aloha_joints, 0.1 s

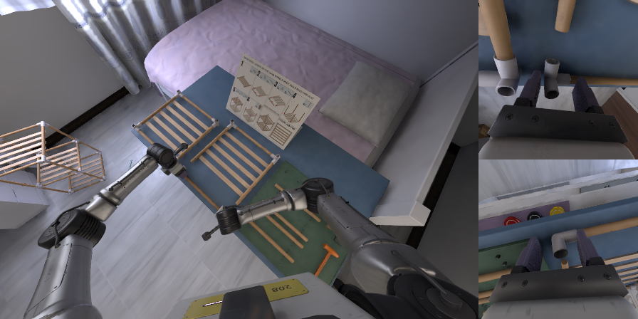R joints 36 15 -96 111 27 -88 -31, 244 42 31, 11 9 -99, 76 63 15, 60. L joints 44 38 -69 82 66 -78 -12, 491 236 32, -13 -10 -99, -77 -61 17, 56. Torso joints 440. Base. Camera 215 -10 784, 36 -6 -93, -17 -98 0
[0.760, 0.661, -1.200, 1.432, 1.145, -1.360, -0.212, 0.60, 0.620, 0.258, -1.668, 1.939, 0.467, -1.532, -0.548, 0.64, 0.440, 0.000, 0.000, 0.000]

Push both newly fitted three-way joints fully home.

[0.760, 0.640, -1.173, 1.353, 1.261, -1.394, -0.300, 0.64, 0.605, 0.288, -1.694, 1.972, 0.333, -1.462, -0.519, 0.64, 0.440, 0.000, 0.000, 0.000]
